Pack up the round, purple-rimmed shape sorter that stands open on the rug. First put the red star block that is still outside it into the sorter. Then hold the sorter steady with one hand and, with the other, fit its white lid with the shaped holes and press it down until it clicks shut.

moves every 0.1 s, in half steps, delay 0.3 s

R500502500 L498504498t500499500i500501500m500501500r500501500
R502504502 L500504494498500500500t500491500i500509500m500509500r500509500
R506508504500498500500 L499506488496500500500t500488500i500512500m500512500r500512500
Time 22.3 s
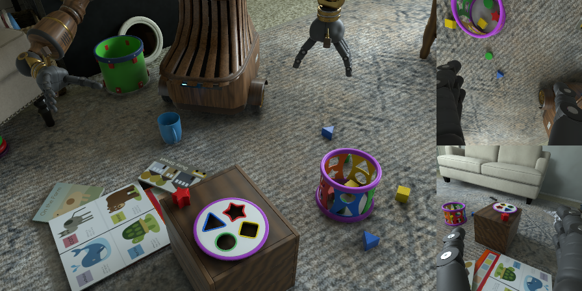C542 R390653479577507437439478424126t500425645i523574647m500574647r477574647e381620588 L565657502500600500404500527126t500576645i523426647m500426647r477426647e614559559

R512512505502496502500 L500508476494498500500t500489500i500511500m500511500r500511500
R521514509502494502500 L503508464490498501500t500491500i500511500m500511500r500511500
R529518512502490502500 L507508453488498501500t500493500i500511500m500511500r500511500
R535524515504488502500 L506510445484496501500t500494500i500511500m500511500r500511500
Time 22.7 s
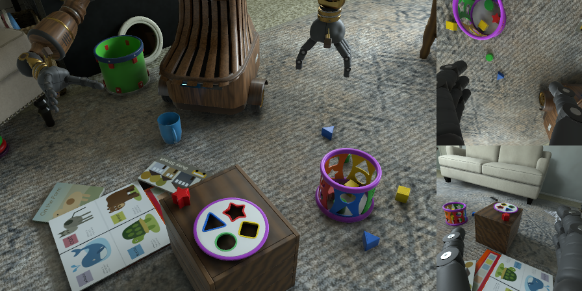C542 R391653480577507437440478423126t500425645i523574647m500574647r477574647e381620588 L566657501500600499404500527117t500569645i523434647m500434647r477434647e614559559

R540526519504488502500 L504514442482496501500t500494500i500511500m500511500r500511500
R542526521504488504500 L502514442484496499500t500493500i500504500m500504500r500504500
R542524519504488504500 L498512444484496499500t500492499i500504500m500504500r500504500
R542524521504486502500 L496512446484496501500t500491499
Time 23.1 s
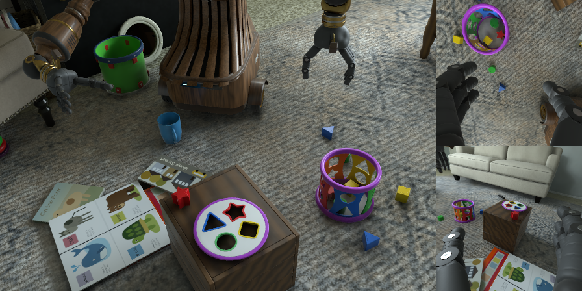C542 R398658483582510443446479418126t500425645i523574647m500574647r477574647e383621588 L567659489499599488403502524093t500559646i523448647m500448647r477448647e611570563

R540524523504486502500 L490514447486496501500t500499500i500503500m500503500r500503500
R540524523506486502500 L484516447488496501500t500492501i500507500m500508500r500508500
R540524521506488502500 L480516449488496501500t500499500i500500499m500500499r500500499
R538524521504488502500 L476514452490498501500t500491500i500504500m500504500r500504500
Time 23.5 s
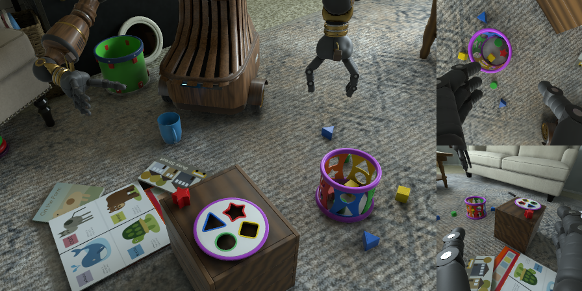C542 R407663488587513452455481413126t500425645i523574647m500574647r477574647e388623589 L567661477499597477402504521081t500551645i523453647m500453647r477453647e605585566

R538522523504486504500 L469512454492498501500t500499499i500497500m500497500r500497500
R538520523504486504500 L463514455492498503500
R536520523504486502500 L456512453492500503500
R538520525504486502500 L452510453494500502500
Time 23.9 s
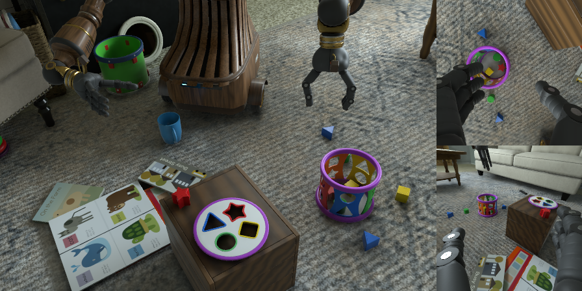C542 R416667493591516461463483409126t500425645i523574647m500574647r477574647e392624589 L562664466498595470402504519073t500547646i523456647m500456647r477456647e594599564

R536520525504488502500 L444508454494502502500
R536518525506488502500 L439506456494504502500
R536518525506486502500 L433504457496504502500
R534518526504486502500 L427500455496504502500
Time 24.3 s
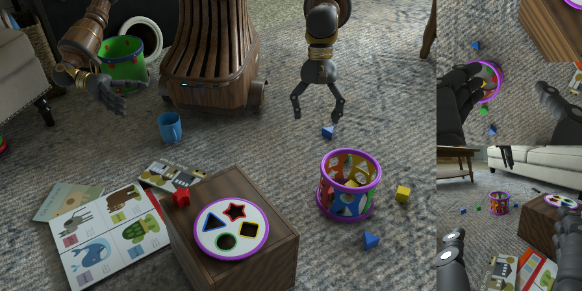C542 R423671498593519470472485405126t500425645i523574647m500574647r477574647e396625589 L554666457497594466402503518075t500547645i523454647m500454647r477454647e580611558

R532518526504486502500 L419496456496506502500
R534516526504486502500 L415492458498506504500
R532514526504488502500 L409486461498508504500
R532514528506488502500 L403482461498510502500
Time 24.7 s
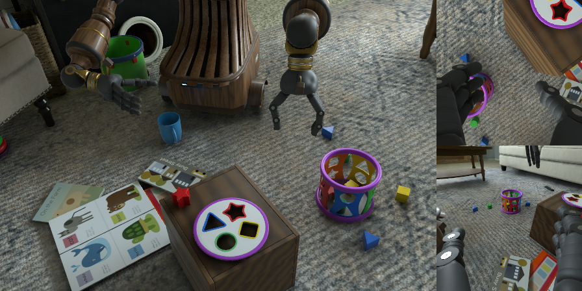C542 R432675505596521481483489402126t500425645i523574647m500574647r477574647e400626589 L537666445493593463402502522076t500548645i523454647m500454647r477454647e563618551

R532514528506486502500 L399476463498512502500
R532514528504486500500 L395470466498512502500
R530514526504488500500 L389466468498514502500
R530512528504486502500 L386460472498514502500
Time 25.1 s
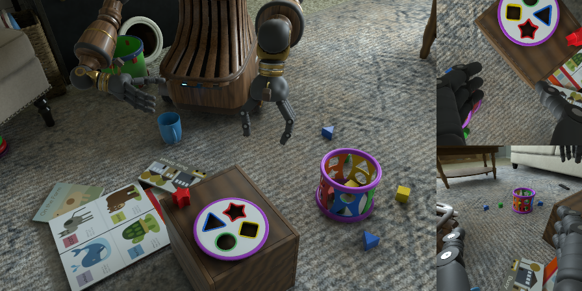C542 R439678511597523491492493401126t500425645i523574647m500574647r477574647e404627590 L516662436489592463404500528076t500548645i523454647m500454647r477454647e544620542

R528510526504486502500 L386452474498516500500
R528510526506488502500 L386448478496516500500
R524510524506490502500 L397450486496516500500
R520508521504490500500 L415456490498514500500
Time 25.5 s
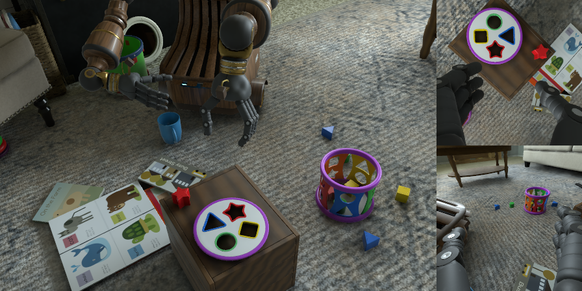C542 R446680518597524502503496400126t500425645i523574647m500574647r477574647e409627590 L492654429483592463408499538076t500548645i523454647m500454647r477454647e525618533

R515506513502492500500 L437466495498510500500
R509504507 L460478497498506500500
R504504506 L480490499
L492498499
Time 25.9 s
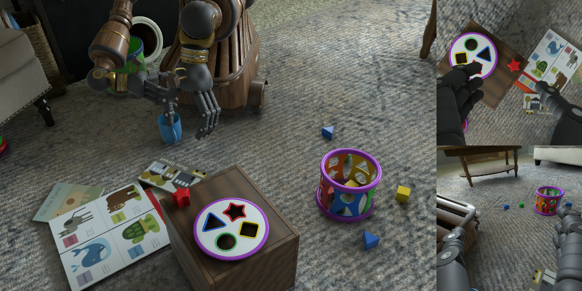C542 R451681523597524510510500401126t500425645i523574647m500574647r477574647e412627590 L471643426480591464413500548076t500548645i523454647m500454647r477454647e508611528

hold
L500502500
hold
hold
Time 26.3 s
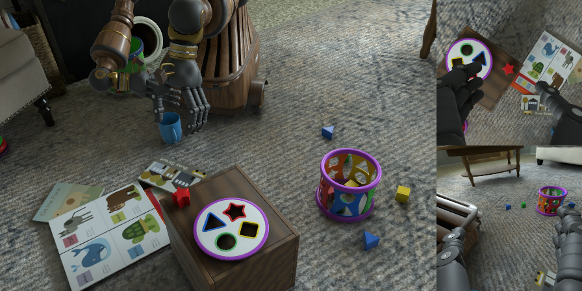C542 R452682524597524511511500401126t500425645i523574647m500574647r477574647e413627591 L467641425479591463413500550076t500548645i523454647m500454647r477454647e504609527

hold
R500504498
L500504500
R500504500
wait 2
R500504500
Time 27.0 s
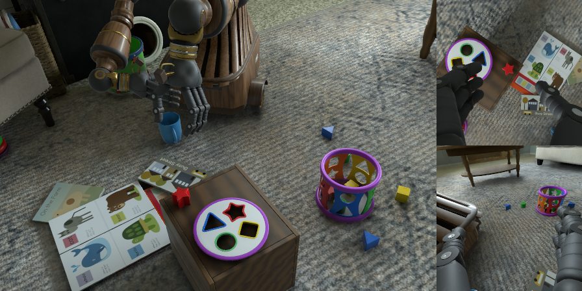C542 R452682524597524511511500401126t500425645i523574647m500574647r477574647e413627590 L467641426479591463413500550076t500548645i523454647m500454647r477454647e504609527

R500510500e502508502 L500508500e500506496
R500522498e502520502 L500520500e500518496
R500534500e502534504 L500534500e500530496
R500544500e502540502 L500544500e500538498
R500552500e500540498 L500552500e502540500
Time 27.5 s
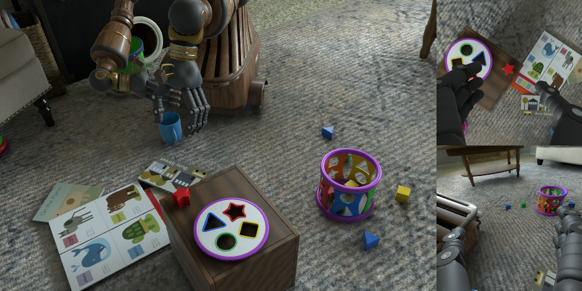C542 R452683524597524511511500401126t500425645i523574647m500574647r477574647e413628590 L467642426479591463413500550076t500548645i523454647m500454647r477454647e504610527

R500550498e500540498 L500548500e502540498
R500546500e500540502 L500546500e500540498
R500540500e502540504 L500540500e500538498
R498540500e502540504 L500540500e500536498
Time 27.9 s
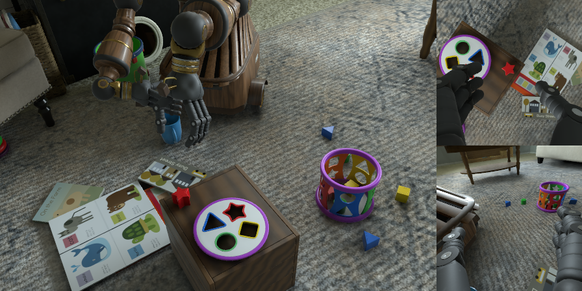C542 R452691524597524511511500401126t500425645i523574647m500574647r477574647e413635589 L467651426479591463413500550076t500548645i523454647m500454647r477454647e504618527

R500540500e502540504 L500538500e500536496
R500542498e502540504 L500540500e500538498
R500542498e502542502 L500542500e500538498
R500542500e502542504 L500542500e500538498
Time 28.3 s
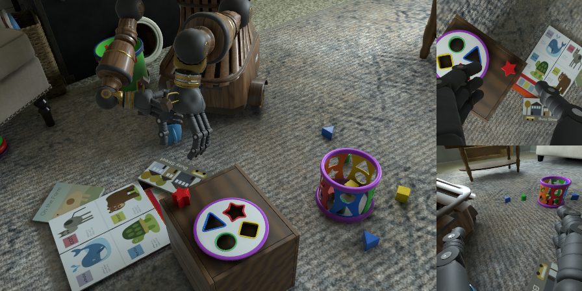C542 R452701524597524511511500401126t500425645i523574647m500574647r477574647e413644589 L467660426479591463413500550076t500548645i523454647m500454647r477454647e504626527

R500542500e502540504 L500540500e500538498
R500540500e502540506 L500538500e500538496
R500538500e502542506 L500538500e500538496
R500542500e502542504 L500540500e500538496
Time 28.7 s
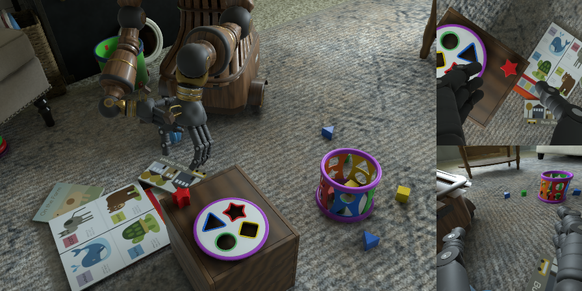C542 R452709524597524511511500401126t500425645i523574647m500574647r477574647e412653589 L467669426479591463413500550076t500548645i523454647m500454647r477454647e504635527

R500542500e502542504 L500540500e500538498
R500534500e505542508 L500534500e500538496
R500522500e505536512 L500522500e500528496
Re505518508
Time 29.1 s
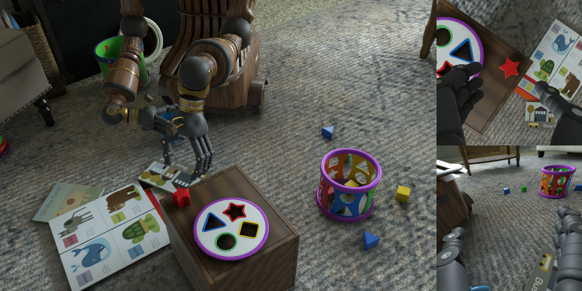C542 R452718524597524511511500401126t500425645i523574647m500574647r477574647e413661589 L467677426479591463413500550076t500548645i523454647m500454647r477454647e504644527

hold
hold
hold
hold
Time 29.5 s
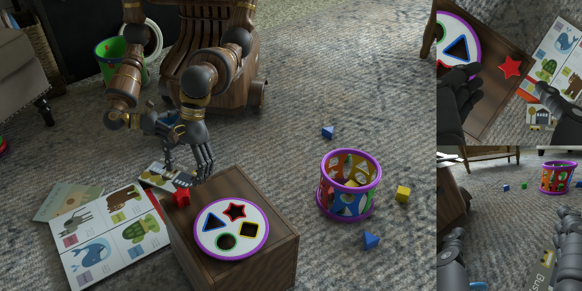C542 R451722524596524511511500401126t500425645i523574647m500574647r477574647e413668591 L467682426479591463413500550076t500548645i523454647m500454647r477454647e504650527

L498518496t500496500i500504500m500503500r500503500
L495534490t500494500i500503500
L493544486500502500500t500497500
L493548484t500494500i500503500m500503500r500503500
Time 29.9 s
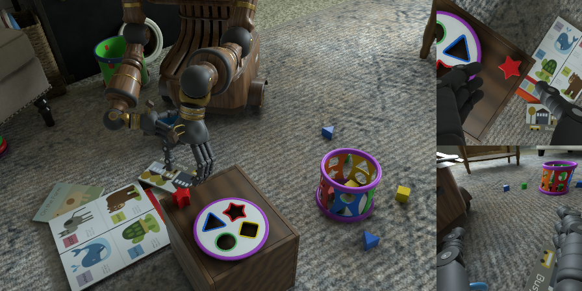C542 R452722524597524511511500401126t500425645i523574647m500574647r477574647e413668590 L467682426479591463413500550076t500548645i523454647m500454647r477454647e504650527

L493546484t500501500i500501500m500501500r500501500
L491540487t500501500i500501500
L493530488t500502500
L495524492t500501500
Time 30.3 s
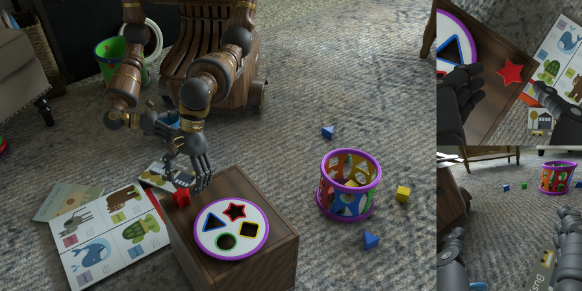C542 R452722524597524511511500401126t500425645i523574647m500574647r477574647e413668590 L466689423479591464414500551070t500544645i523456647m500457647r477457647e504649525

L498516496
hold
hold
hold
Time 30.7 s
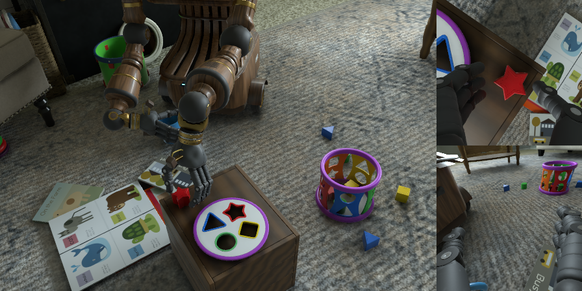C542 R452722524597524511511500401126t500425645i523574647m500574647r477574647e413668590 L464697420479591464414500551069t500544645i523457647m500458647r477458647e504647523

Lt500496500i500504500m500504500r500504500
Lt500495500i500505500m500505500r500505500
Li500505500
Lt500495500i500505500m500505500r500505500
Lt500495500i500505500m500505500r500505500
Lt500495500i500505500m500505500r500505500
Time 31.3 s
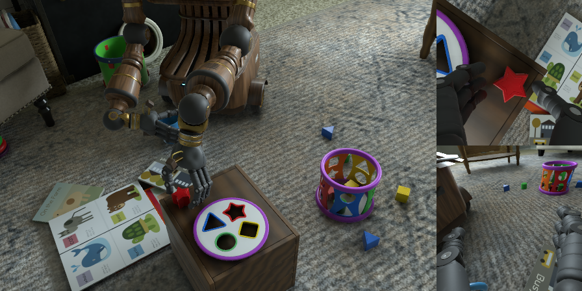C542 R452722524597524511511500401126t500425645i523574647m500574647r477574647e413668590 L464698420479591464414500551064t500542645i523460647m500460647r477460647e504647523

Lt500495500i500505500m500505500r500505500
Lt500495500i500505500m500505500r500505500
Lt500495500i500505500m500505500r500505500
Lt500495500i500505500m500505500r500505500
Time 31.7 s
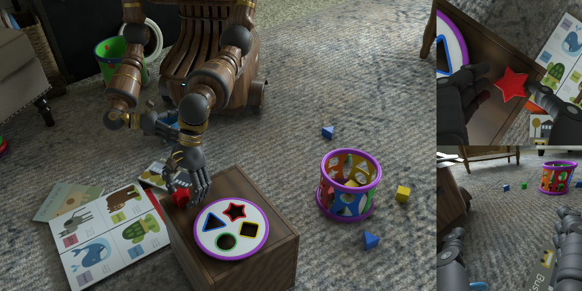C542 R452722524597524511511500401126t500425645i523574647m500574647r477574647e413668590 L464698420479591464414500551054t500537645i523465647m500465647r477465647e504647523

Lt500495500i500505500m500505500r500505500
Lt500495500i500505500m500506500r500506500
Lt500495500i500506500m500506500r500506500
Lt500500499i500505500m500501500r500506500
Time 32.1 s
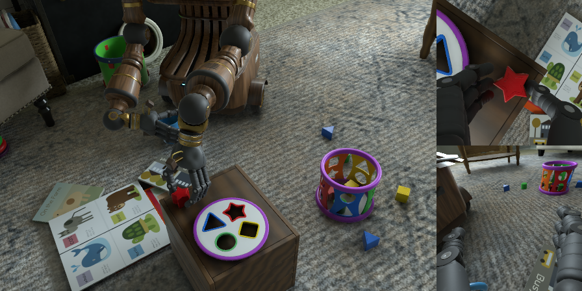C542 R452722524597524511511500401126t500425645i523574647m500574647r477574647e413668590 L464698420479591464414500551044t500532645i523471647m500471647r477471647e504647523

Lt500501500i500505500r500506500
Li500506500m500500499r500506500
Li500505500r500506500
Li500506500r500506500
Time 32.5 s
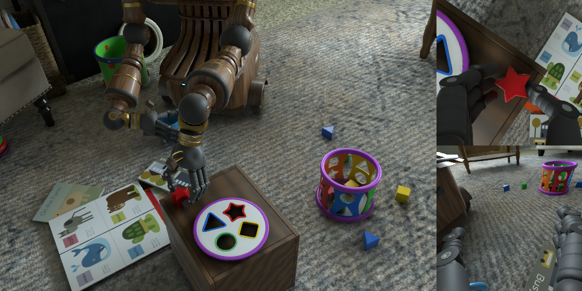C542 R452722524597524511511500401126t500425645i523574647m500574647r477574647e413668590 L464698420479591464414500551038t500529645i523477647m500473647r477477647e504647523

Li500506500r500506500
Li500506500r500506500
Li500506500r500506500
Li500506500r500506500
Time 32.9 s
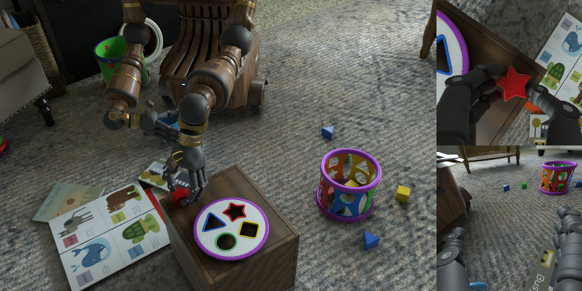C542 R452722524597524511511500401126t500425645i523574647m500574647r477574647e413668590 L464698420479591464414500551040t500530645i523482647m500473647r477484647e504647523

Li500506500r500503500
Li500506500r500500499
Lt500496499i500502499m500502500r500504499
Lt500487497i500505498m500506499r500508497
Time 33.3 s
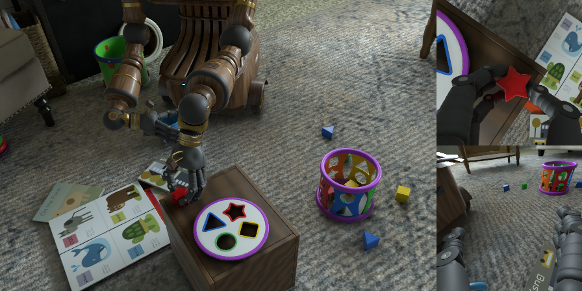C542 R452722524597524511511500401126t500425645i523574647m500574647r477574647e413668590 L464698420479591464414500551040t500531645i523489647m500473647r477489647e504647523

Lt500479493i500508495m500510497r500512495
Lt500477492i500510495m500510497r500513494
L500498500i500511495m500509498r500514494
L500484500r500515494
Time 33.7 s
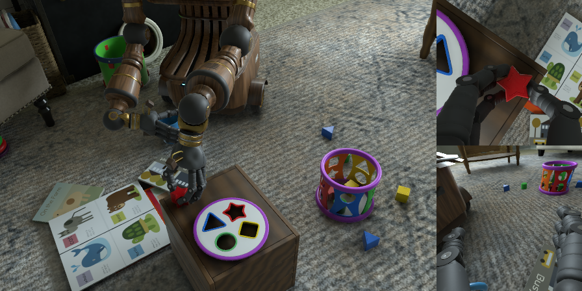C542 R452722524597524511511500401126t500425645i523574647m500574647r477574647e413668590 L464698420479591464414500551038t500530645i523492647m500475646r477491647e504647523

L502466500t500479493
L512448505t500482494m500506498r500514494
L529442512t500486496i500508497m500504499r500512495
L558460522504498498500t500484496m500505499r500513495
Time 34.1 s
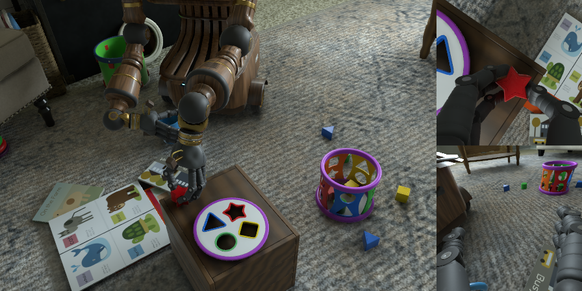C542 R452722524597524511511500401126t500425645i523574647m500574647r477574647e413668590 L464696420479591464414500551033t500528644i523492646m500477646r477490647e504647523

L580484530508496495500t500482495i500510496m500506499r500514494
L591498533508494493500t500480494i500511495m500508498r500515493
L595504535508494493500t500479493i500512495r500516493
L595506535508496495500
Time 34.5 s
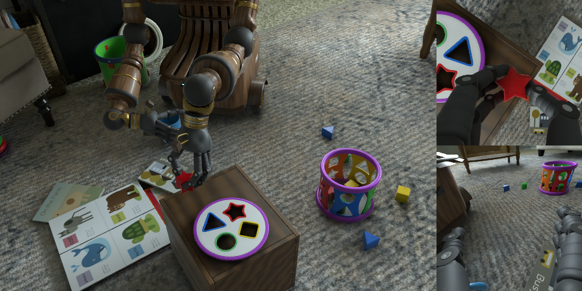C542 R452722524597524511511500401126t500425645i523574647m500574647r477574647e413668590 L471685423480591464414500550033t500528644i523492647m500477646r477490648e507649525

L595508535506496496500
L595508537506496494500
L595508537508496493500
L593512535508496495500
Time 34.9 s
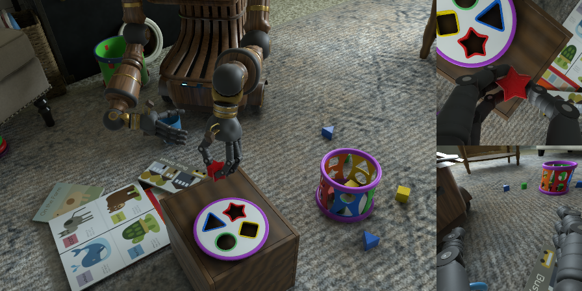C542 R452722524597524511511500401126t500425645i523574647m500574647r477574647e413668590 L491685431485594468412501547033t500528644i523492647m500477646r477490648e521655529

L593516535506496496500t500482494i500510495m500506498r500514493
L593520535506496494500t500486496i500508496m500504498r500513494
L593524535506496494500m500504499
L591528533508496493500
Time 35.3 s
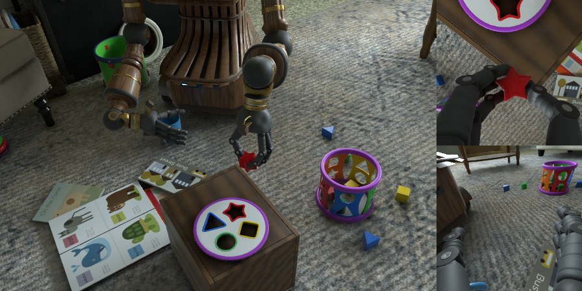C542 R452722524597524511511500401126t500425645i523574647m500574647r477574647e413668590 L512686439489595472410503544033t500528644i523492647m500477646r477490648e539658535

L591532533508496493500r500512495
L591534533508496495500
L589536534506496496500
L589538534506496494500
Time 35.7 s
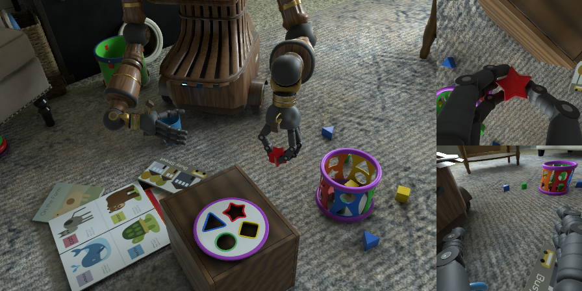C542 R452722524597524511511500401126t500425645i523574647m500574647r477574647e413668590 L532691448494597476409505542034t500528644i523492647m500477646r477491647e558657542

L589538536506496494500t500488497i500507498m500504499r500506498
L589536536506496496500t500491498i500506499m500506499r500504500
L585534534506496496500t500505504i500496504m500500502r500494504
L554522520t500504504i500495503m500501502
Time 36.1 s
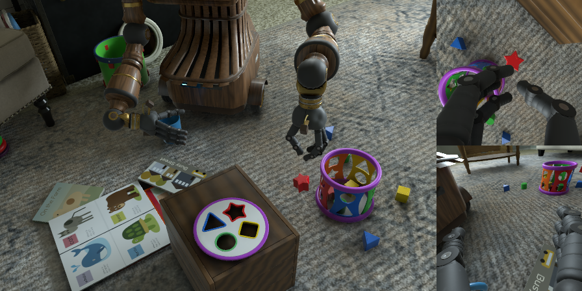C542 R452722524597524511511500401126t500425645i523574647m500574647r477574647e413668590 L550698454498598480408507539022t500520642i523497644m500480645r477499644e575651549

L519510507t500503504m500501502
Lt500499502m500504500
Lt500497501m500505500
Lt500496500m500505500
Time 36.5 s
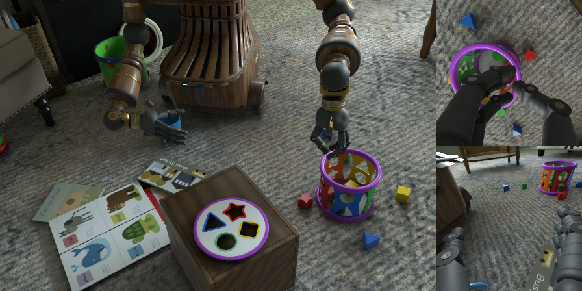C542 R452722524597524511511500401126t500425645i523574647m500574647r477574647e413668590 L569705462503599484407508537016t500516643i523498646m500482646r477499646e587644555

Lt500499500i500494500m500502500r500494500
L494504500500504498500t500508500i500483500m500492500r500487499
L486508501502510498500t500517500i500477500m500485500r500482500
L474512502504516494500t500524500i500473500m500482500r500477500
